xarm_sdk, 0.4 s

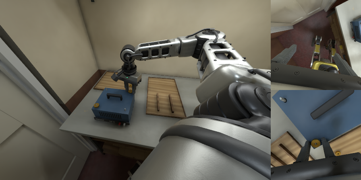R 402 -293 100, 0 0 -100, 95 30 0, 34. L 282 192 366, 0 0 -100, 0 -100 0, 110. Base. Head -42 42. Camera 102 -57 449, 55 -50 -67, -67 -74 0
right.set_servo_cartesian([402.2, -293.1, 100.4, -179.8, 0.0, 107.6])
right.set_gripper_position(261)
left.set_servo_cartesian([282.5, 192.1, 366.5, 180.0, 0.0, 0.0])
left.set_gripper_position(850)
base.move(0.0, 0.0, 0.0)
head.move(-42.4, 41.8)

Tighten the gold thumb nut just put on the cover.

right.set_servo_cartesian([402.2, -293.3, 100.5, -179.7, 0.0, 163.4])
left.set_servo_cartesian([282.4, 192.2, 366.4, 180.0, 0.0, 0.0])
